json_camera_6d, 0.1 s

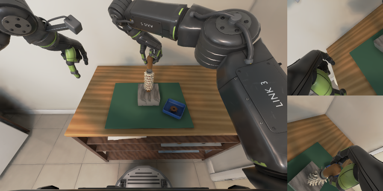R 31 -164 502, 0 65 76, 97 -18 16, 22, tips 14 27 124, 24 65 125, 6 62 124, -10 42 56, -22 42 51. L -240 -107 414, -1 66 75, 0 75 -66, 47, tips 15 -4 123, 15 -89 124, 6 -44 74, -10 -41 66, -22 -39 60. Base. Head 0 49. Camera 1349, 0 -66 -75
{"right": {"position": [0.031, -0.164, 0.502], "rotation": [-0.242, -0.733, 0.635, 0.970, -0.184, 0.158], "gripper": 0.022, "thumb": [0.014, 0.027, 0.124], "index": [0.024, 0.065, 0.125], "middle": [0.006, 0.062, 0.124], "ring": [-0.010, 0.042, 0.056], "little": [-0.022, 0.042, 0.051]}, "left": {"position": [-0.240, -0.107, 0.414], "rotation": [1.000, 0.006, 0.009, 0.001, 0.747, -0.664], "gripper": 0.047, "thumb": [0.015, -0.004, 0.123], "index": [0.015, -0.089, 0.124], "middle": [0.006, -0.044, 0.074], "ring": [-0.010, -0.041, 0.066], "little": [-0.022, -0.039, 0.060]}, "base": [0.000, 0.000, 0.000], "head": [-0.002, 0.849]}

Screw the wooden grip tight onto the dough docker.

{"right": {"position": [0.031, -0.166, 0.502], "rotation": [-0.318, -0.710, 0.628, 0.948, -0.240, 0.209], "gripper": 0.022, "thumb": [0.014, 0.026, 0.124], "index": [0.024, 0.067, 0.125], "middle": [0.006, 0.064, 0.124], "ring": [-0.010, 0.041, 0.056], "little": [-0.021, 0.042, 0.051]}, "left": {"position": [-0.240, -0.107, 0.415], "rotation": [1.000, 0.006, 0.010, 0.002, 0.747, -0.665], "gripper": 0.047, "thumb": [0.015, -0.004, 0.123], "index": [0.015, -0.089, 0.124], "middle": [0.006, -0.044, 0.074], "ring": [-0.010, -0.041, 0.066], "little": [-0.021, -0.039, 0.060]}, "base": [0.000, 0.000, 0.000], "head": [0.000, 0.847]}
